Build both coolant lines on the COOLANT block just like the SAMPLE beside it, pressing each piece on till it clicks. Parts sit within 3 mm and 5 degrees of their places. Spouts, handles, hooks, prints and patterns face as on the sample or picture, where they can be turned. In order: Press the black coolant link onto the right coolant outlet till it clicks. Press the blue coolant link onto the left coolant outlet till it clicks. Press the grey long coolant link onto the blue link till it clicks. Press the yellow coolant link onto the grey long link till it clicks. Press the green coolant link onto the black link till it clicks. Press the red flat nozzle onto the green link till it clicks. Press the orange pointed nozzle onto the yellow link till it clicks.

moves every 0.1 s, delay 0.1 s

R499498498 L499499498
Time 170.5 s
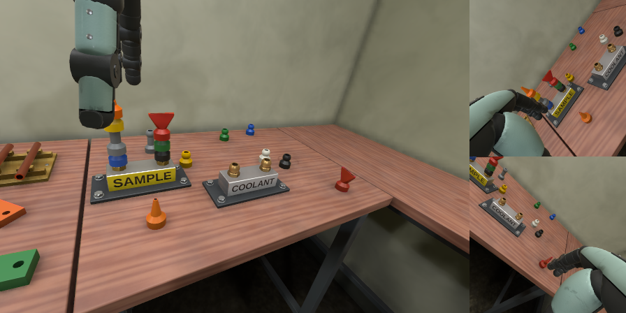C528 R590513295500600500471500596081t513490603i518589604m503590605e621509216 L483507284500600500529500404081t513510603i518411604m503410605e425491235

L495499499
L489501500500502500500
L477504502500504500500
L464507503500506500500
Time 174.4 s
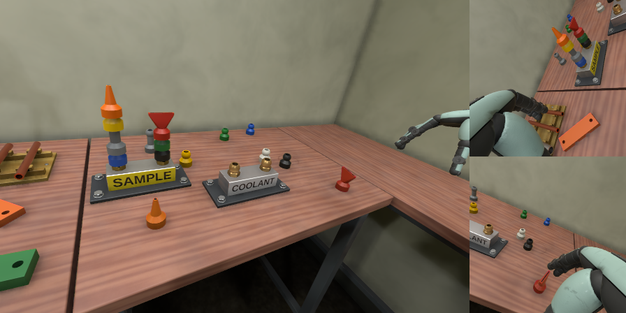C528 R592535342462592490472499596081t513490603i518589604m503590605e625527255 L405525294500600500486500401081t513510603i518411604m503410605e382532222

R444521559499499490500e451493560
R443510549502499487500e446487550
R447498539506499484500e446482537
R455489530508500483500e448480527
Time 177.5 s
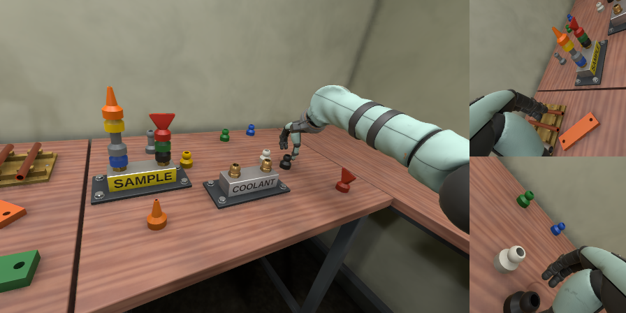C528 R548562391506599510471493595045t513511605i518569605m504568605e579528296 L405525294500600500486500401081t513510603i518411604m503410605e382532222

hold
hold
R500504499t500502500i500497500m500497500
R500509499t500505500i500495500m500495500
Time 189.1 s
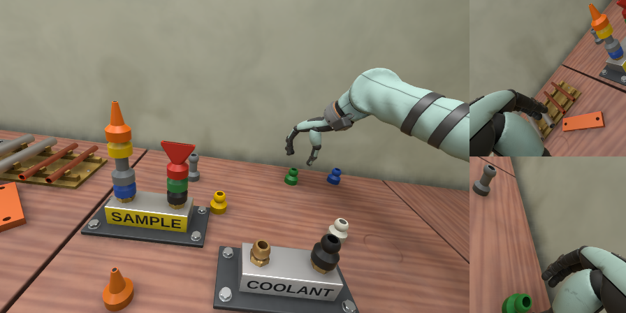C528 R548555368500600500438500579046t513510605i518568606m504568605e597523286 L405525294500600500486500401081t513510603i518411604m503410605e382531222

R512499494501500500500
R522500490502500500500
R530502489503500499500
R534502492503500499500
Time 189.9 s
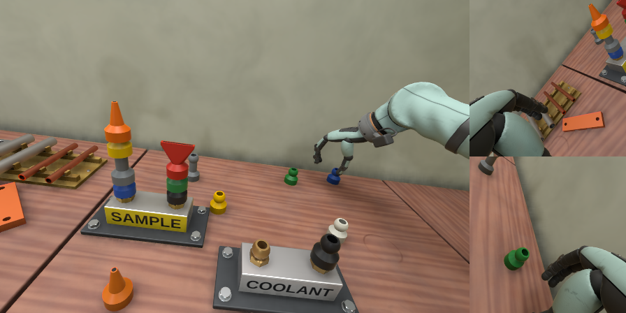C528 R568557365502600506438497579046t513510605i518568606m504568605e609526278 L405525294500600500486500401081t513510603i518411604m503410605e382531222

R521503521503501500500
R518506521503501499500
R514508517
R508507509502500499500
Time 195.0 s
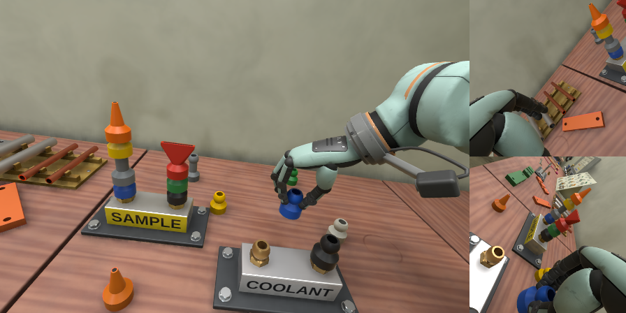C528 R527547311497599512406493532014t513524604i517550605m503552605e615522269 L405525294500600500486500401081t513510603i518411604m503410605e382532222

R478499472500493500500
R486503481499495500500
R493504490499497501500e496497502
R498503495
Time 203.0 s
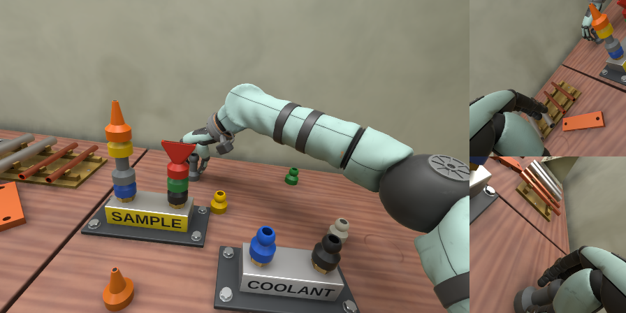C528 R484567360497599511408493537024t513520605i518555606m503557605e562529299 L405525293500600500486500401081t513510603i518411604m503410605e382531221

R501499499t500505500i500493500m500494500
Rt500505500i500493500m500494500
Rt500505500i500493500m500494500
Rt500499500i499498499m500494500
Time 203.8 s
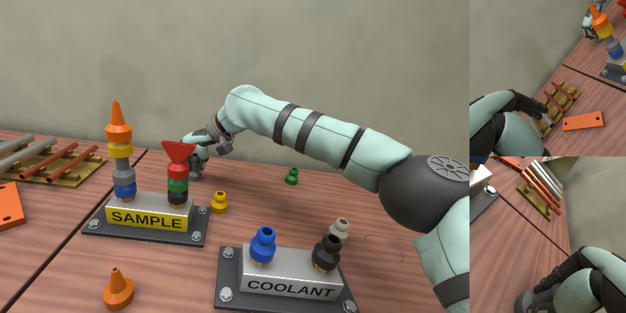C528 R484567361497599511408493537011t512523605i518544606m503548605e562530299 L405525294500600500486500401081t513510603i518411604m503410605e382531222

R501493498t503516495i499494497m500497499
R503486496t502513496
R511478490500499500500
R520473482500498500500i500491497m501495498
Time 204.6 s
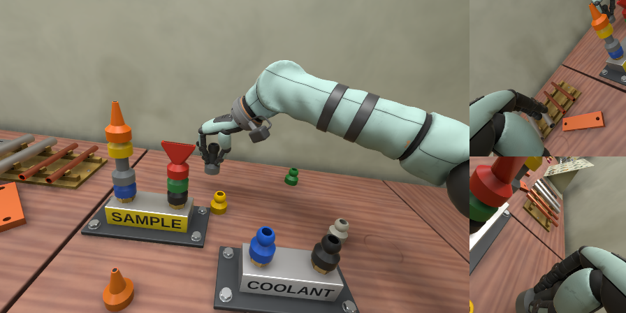C528 R497554349497599512406493533009t513526604i518545606m503549605e577523294 L405525294500600500486500401081t513510603i518411604m503410605e382531221

R531483464499496500500
R528481462499496500500
R523481458499497500500
R518481455499497499500
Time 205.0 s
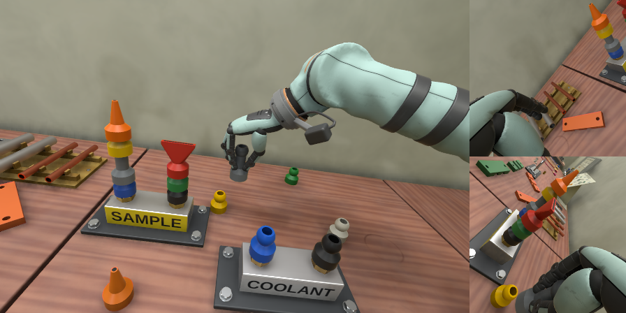C528 R510546333495599512405492529008t513526604i519544606m504550606e594519286 L405524293500600500486500401081t513510603i518411604m503410605e382531221

R514481454499497499500
R510482454499497500500e516493483
R508486454499497500500
R507489456499497500500
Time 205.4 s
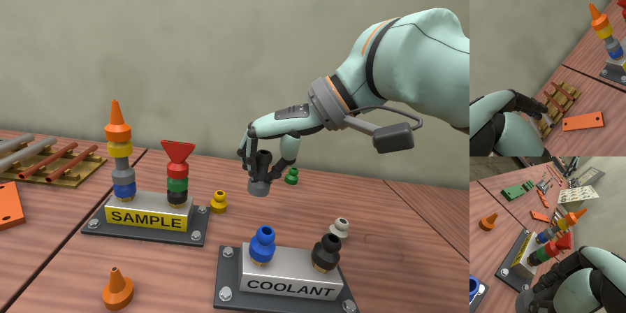C528 R515539313495599512403492525008t513526604i519544606m504550606e604516277 L405524294500600500486500401081t513510603i518411604m503410605e382531222

R506497465499497500500
R504505474
R502508484499498499500
R501506493
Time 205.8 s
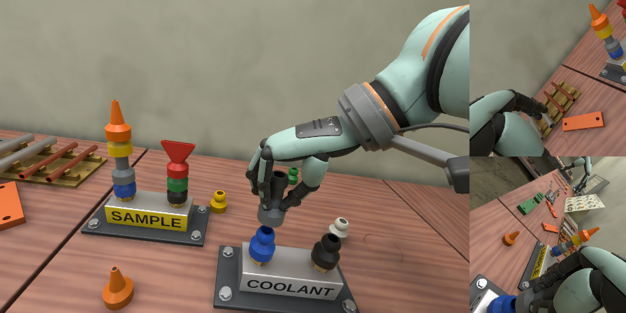C528 R517539299495599511403493522008t513526604i519544606m504550606e610517272 L405524294500600500486500401081t513510603i518411604m503410605e382531222

R500503497
R500500499t503517495m500492496
hold
hold
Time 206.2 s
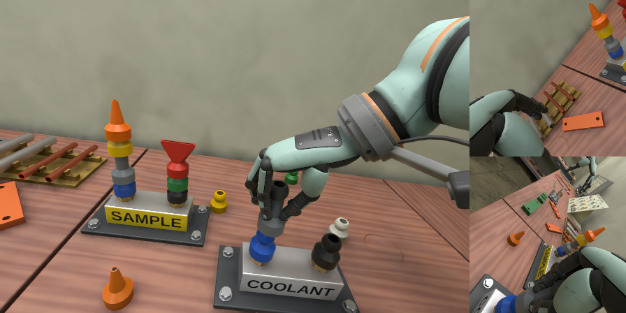C528 R517541298496599511402493521008t513526604i519544606m504550605e611517272 L405524294500600500486500401081t513510603i518411604m503410605e382531222

hold
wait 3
R500499499
hold
R500498499
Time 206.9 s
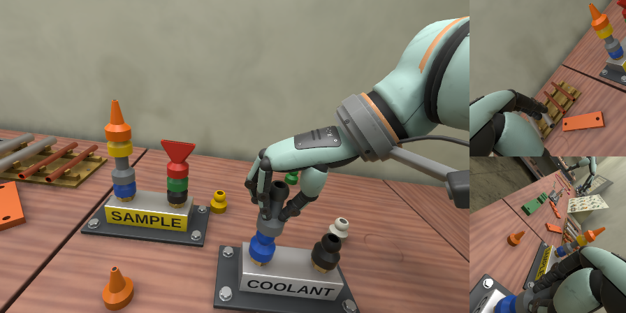C528 R517541299496599510402493521008t514526605i520544606m503549605e611517272 L405524294500600500486500401081t513510603i518411604m503410605e382531222

hold
R500499499
R499502498
R499504498
R500506499
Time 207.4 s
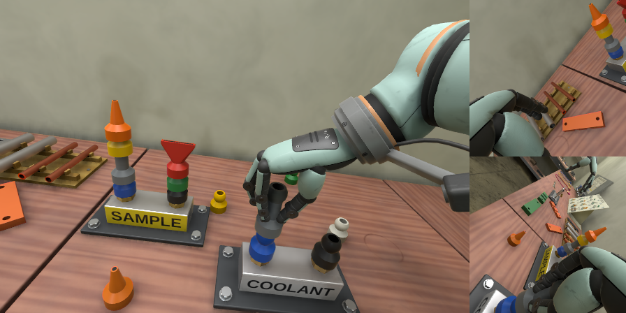C528 R517542298495599511402493521008t514526605i520544606m503549605e610517272 L405524294500600500486500401081t513510603i518411604m503410605e382531222

R501508499
R501507499
R500506499
R500506499
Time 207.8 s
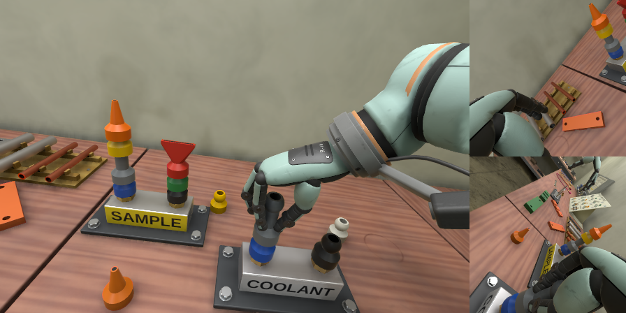C528 R517546298495599511402493521008t514526605i520544606m503549605e611518272 L405524294500600500486500401081t513510603i518411604m503410605e382531222

R501506499
R501507500
R500508500
Rt501516494m500494498
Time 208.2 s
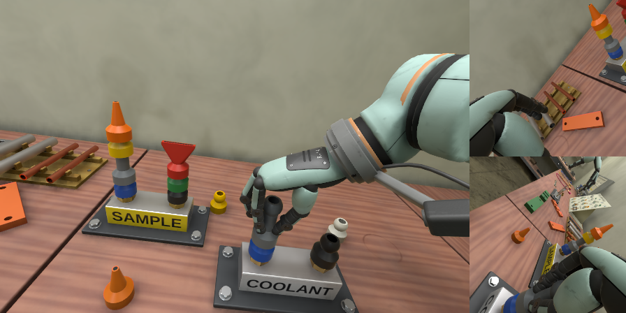C528 R517547299495599511402493521008t514526605i519544606m503549605e611519273 L405525294500600500486500401081t513510603i518411604m503410605e382532223

Rt500511497i498493497m500496499
Rt500507498i498495498m500498499
R501508500
R501506501
R501502501
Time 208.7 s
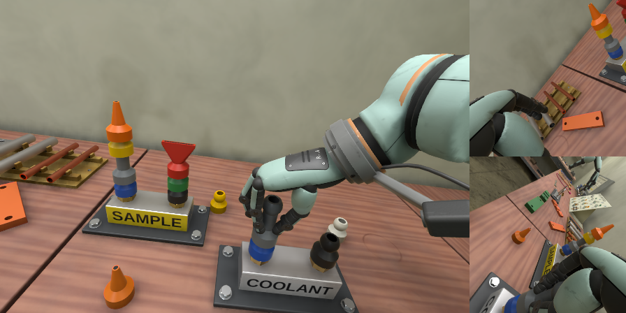C528 R516547299495599511402493521010t512525604i518544605m503550605e611519273 L405525294500600500486500401081t513510603i518411604m503410605e382532223

R502499501
R501497501
R501496500
Rt500510497
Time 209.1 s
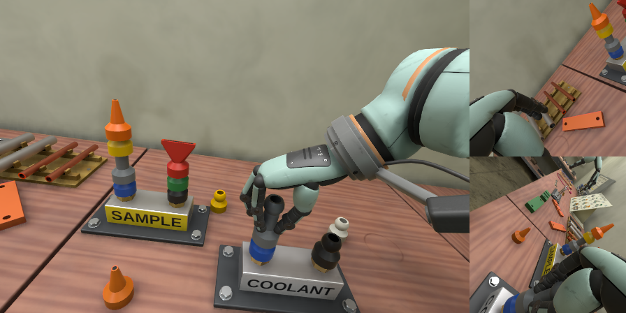C528 R517546298496599510402494521010t513524605i518545606m503549605e611519272 L405524294500600500486500401081t513510603i518411604m503410605e382531222

R501497500500500501500t500511497i499493497m501496499
Rt500512497i499492497
Rt500513497
Rt500506499i499496499m500498499
R500498500t500499500i500501500m499500500
Rm499501500
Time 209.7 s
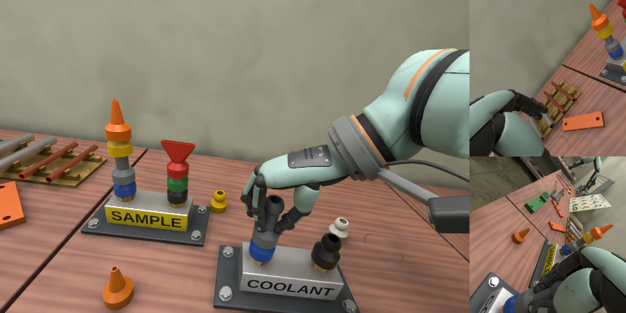C528 R517546298495599510402493521009t513525605i518545606m504550606e611519272 L405524294500600500486500401081t513510603i518411604m503410605e382531222

Rt500498500i500502500m500502500
R501497500t500498500i500502500m500503500
R501495499t500497500i500503500m500503500
R500492499t500492499i500513499m500508499
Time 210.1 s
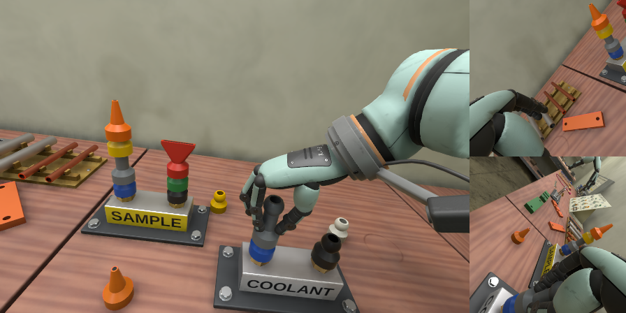C528 R517546298495599510402493521014t513523605i518547606m503551606e611519272 L405524294500600500486500401081t513510603i518411604m503410605e382531222

R500489499t500488499i499519498m500513499
R501482500t500488500i499520499m500514500
R501472501t499493500i499512500e493490501
R502476510t499498500
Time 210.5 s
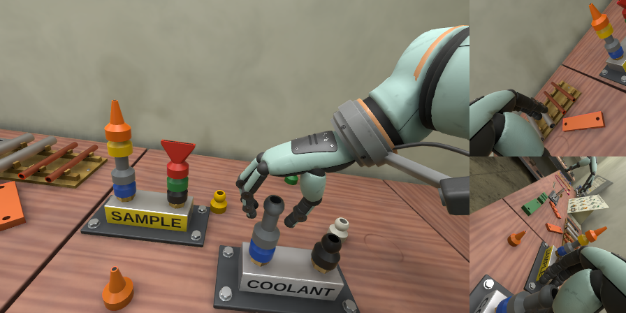C528 R517541299495599510402493521038t513513604i518564605m503563605e610518272 L405524294500600500486500401081t513510603i518411604m503410605e382531222

R504492524
R505509536
R504521543
R498526542
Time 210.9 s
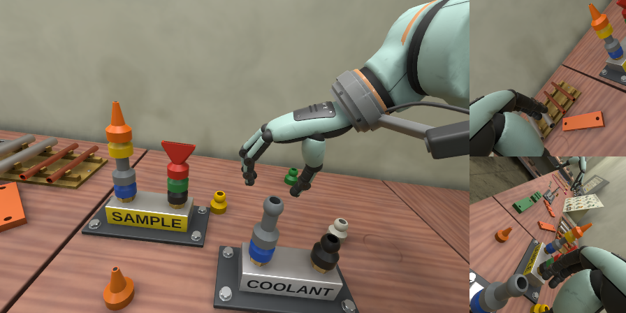C528 R518538309495599510402493520045t512510604i517569605m503568605e608517275 L405525294500600500486500401081t513510603i518411604m503410605e382531222

R488527538
R478526533e474505523
R470526528e468503524
R469524523
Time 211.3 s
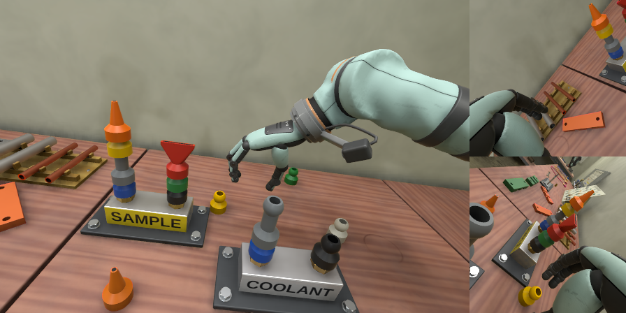C528 R513550326495599509402493520045t512510604i517569605m503568605e600520282 L405525294500600500486500401081t513510603i518411604m503410605e382531222

R475522517
R484518510
R492513504
R497507501
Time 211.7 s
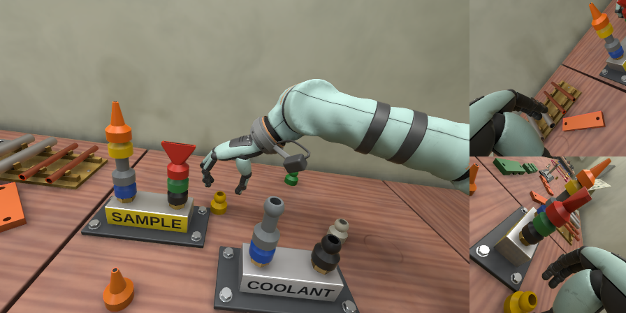C528 R502560334495599510402493521045t512510604i517569605m503568605e591523290 L405525294500600500486500401081t513510603i518411604m503410605e382531222

R499502499
hold
hold
R501504499t500504500i500497500m501497500
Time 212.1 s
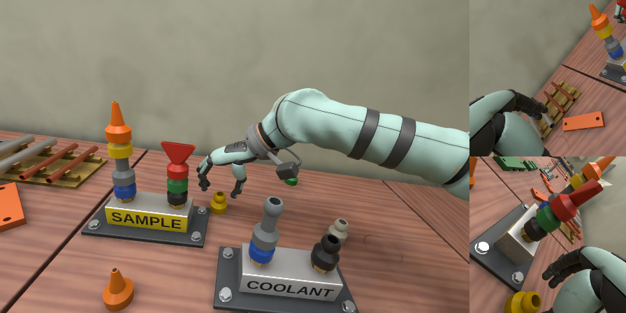C528 R501562335495599510402493521045t512510604i517569605m503568605e590524290 L405525294500600500486500401081t513510603i518411604m503410605e382531222

R501509499t500506500i500495500m501495500
R501510499
R500508499t500505500i500495500m500495500
R500505499t500504500i500495500m500495500
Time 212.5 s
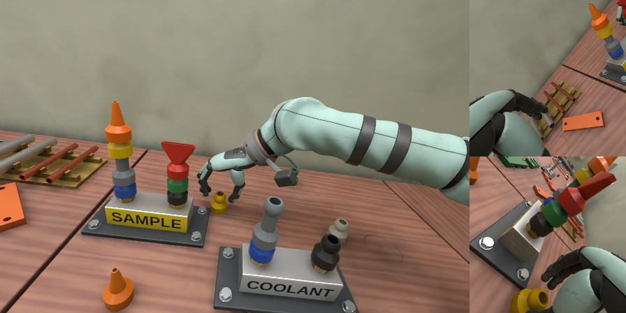C528 R501566335495599510402493521037t512515604i517565605m504564605e590525291 L405525294500600500486500401081t513510603i518411604m503410605e382531222

R501503498t500504500i500495500m500495500
R501501498t500504500i500495500m500495500
R500500499t500504500i500495500m500495500
Rt500504500i500495500m500495500
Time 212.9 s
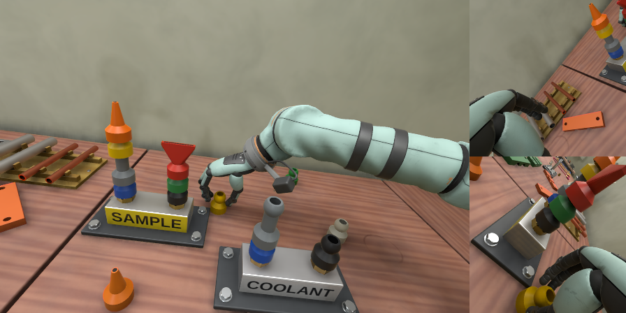C528 R501568335495599510402493521027t513519604i517559605m504558605e591526291 L405525294500600500486500401081t513510603i518411604m503410605e382531222

Rt500504500i500495500m500495500
Rt500504500i500495500m500495500
Rt500499500i500495500m500499500
Rt500499500i500495500
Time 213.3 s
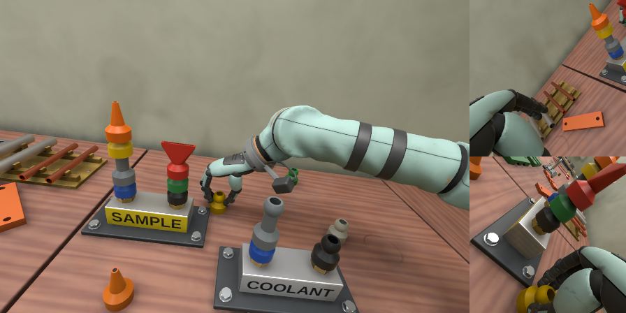C528 R501568335495599510402493521018t513522605i517553605m504553606e590526291 L405525294500600500486500401081t513510603i518411604m503410605e382531222

Ri500495500
Rt500507499i500498499m500497499
Rt501513497i500496498m500495498
R501498499t501511497i500497498
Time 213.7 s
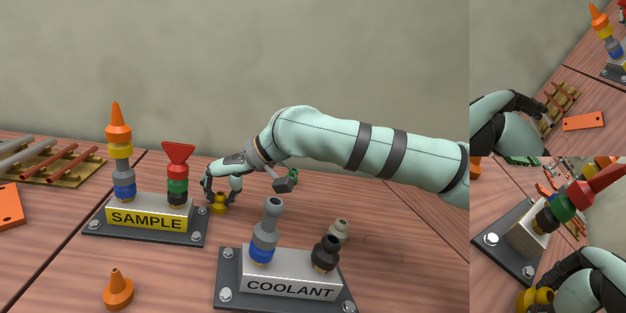C528 R501568335495599510402493521018t512521605i518550606m504553605e590526291 L405525294500600500486500401081t513510603i518411604m503410605e382531222

R501492499t501511497i500495498
R501483499t501511497i500494498m500495498
R501469498t501512497
R501457496e494484496
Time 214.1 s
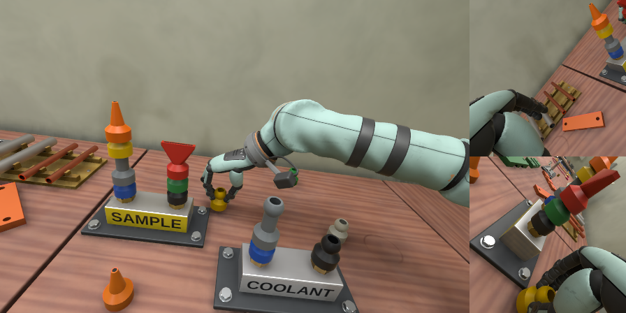C528 R501565335495599510402493521015t513524604i518550605m504552605e590525291 L405525294500600500486500401081t513510603i518411604m503410605e382531222

R503452491
R506452484
R510457476
R514462469
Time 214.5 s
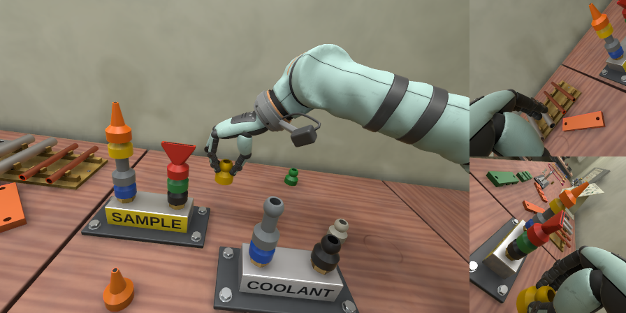C528 R503546332495599510402493521015t513524604i518550605m503552605e590518288 L405525294500600500486500401081t513510603i518411604m503410605e382531222

R517468463t501513496i499493497m500494498
R519473458t501515496i499492497
R519476456500500499500t501517495i499491497m500493498e519492481
R518480458m501493497
